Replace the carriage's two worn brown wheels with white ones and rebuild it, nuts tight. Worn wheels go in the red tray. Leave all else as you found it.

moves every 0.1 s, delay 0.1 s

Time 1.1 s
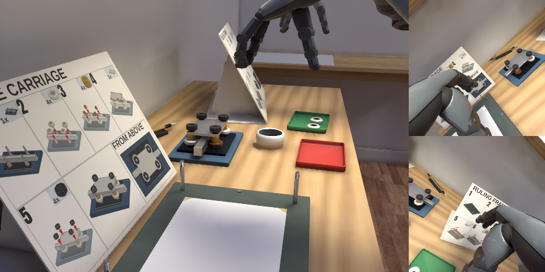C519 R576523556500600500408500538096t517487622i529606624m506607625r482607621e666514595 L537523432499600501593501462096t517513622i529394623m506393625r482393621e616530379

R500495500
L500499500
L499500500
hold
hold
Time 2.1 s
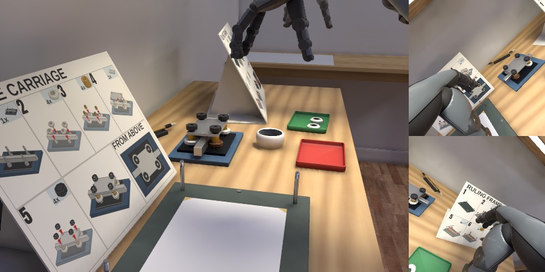C519 R581522564500600500411500545096t517487622i529606623m506607625r482607621e674512596 L533522443500600501590501456096t517513622i529394623m506393625r482393621e609528385

L500499503 B506500434
R502500501 L500499502 B506500434
B506500438
B505500446
B504500458
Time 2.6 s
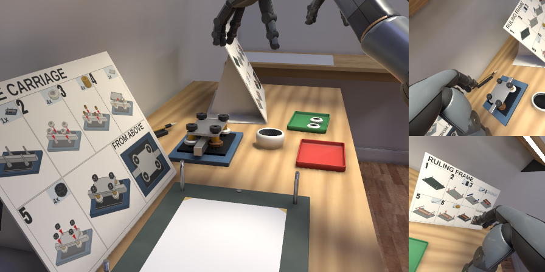C519 R602522586500600500422500563096t517487622i529606623m506607625r482607621e697512597 L528522479500600501578501437096t517513622i529394623m506393625r482393621e591528403

B503500474
R499499499 L501499498
R498499498 L500500497
hold
hold
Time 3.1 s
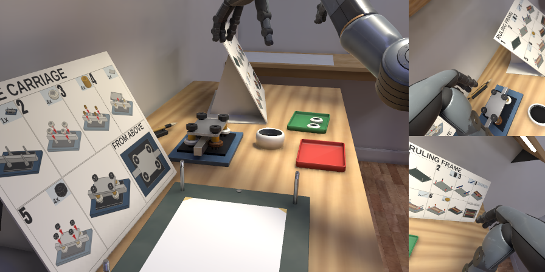C519 R608522591500600500427500568096t517487622i529606623m506607625r482607621e706512596 L528522489500600501574501432096t517513622i529394623m506393625r482393621e584528411

hold
hold
hold
hold
hold
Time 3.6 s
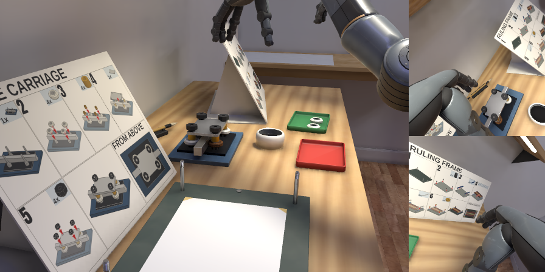C519 R608522591500600500427500568096t517487622i529606623m506607625r482607621e706512596 L528522488500600501574501433096t517513622i529394623m506393625r482393621e585528411

L500500501
L501499505500503501500e498496498
L502499510499507501500e494490495
L502500514499510502500e491484493
L503501518499513502500e489479491
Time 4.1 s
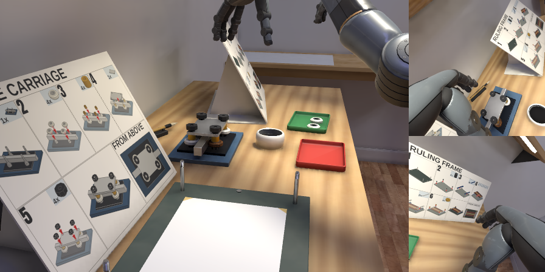C519 R608522591500600500427500568096t517487622i529606623m506607625r482607621e706512596 L529522493498600500567501426096t517513622i529394623m506393625r482393621e582524409

L506502521499515501500e487473489
L508504522498517501500e487468487
L509507521498517500500e487462488
L509510517499516499500e489457488
L508512512499515498500e491453488
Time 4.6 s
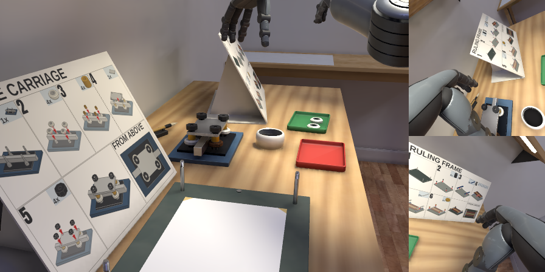C519 R608522591500600500427500568096t517487622i529606623m506607625r482607621e706512596 L533525504496600496541498409096t517513622i529394623m506393625r482393621e575505403

L506512507499513497500e493450490
L502512502500509496500e496449493
Re500500500 L498511496501506497500e500449494
L494508491501503498500e504449496
L490504488502500498500e506452499
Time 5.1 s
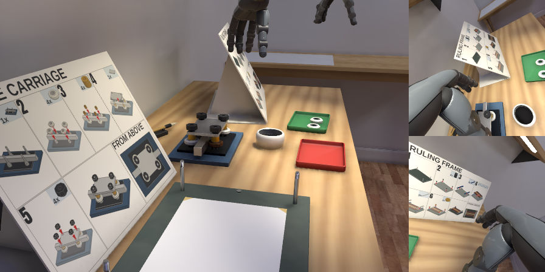C519 R608522591500600500427500568096t517487622i529606623m506607625r482607621e706512596 L534531505501600495526495404096t517513622i529394623m506393625r482393621e573483400

L486501486502497499500e508456501
L485499485502496500500e509460503
L484496485502495501500
L486495486502495502500
L489496489501496502500
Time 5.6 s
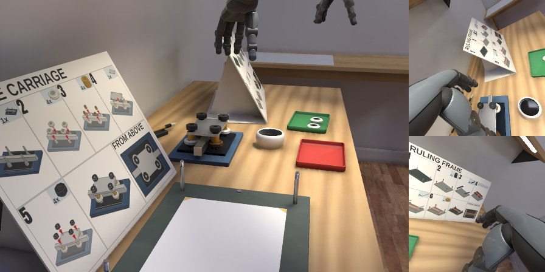C519 R608522591500600500427500568096t517487622i529606623m506607625r482607621e706512596 L526531497501600499532498405096t517513622i529394623m506393625r482393621e577460401

L492496492501497501500
L496498496
hold
hold
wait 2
Lr501507501
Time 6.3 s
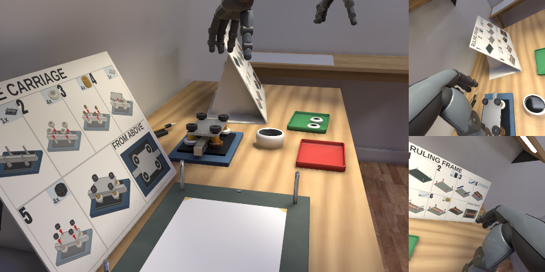C519 R608522591500600500427500568096t517487622i529606623m506607625r482607621e706512596 L524530495500600500535500406096t517513622i529394623m506393625r482393621e579453402

Lr503532498
Lr505561475
Lr504557450
Lr502532453
hold
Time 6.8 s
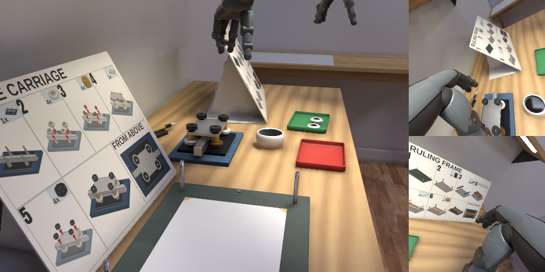C519 R608522591500600500427500568096t517487622i529606623m506607625r482607621e706512596 L524530495500600500535500406096t517513622i529394623m506393625r487460578e579453402

Lr500501492
Lr500500495
L500503497500504501500t500495501i500504501m500505500r500499496
L500510492500512501500t500490502i499510501m500511500
L500515489500518500500t500487502i499511501m500512500
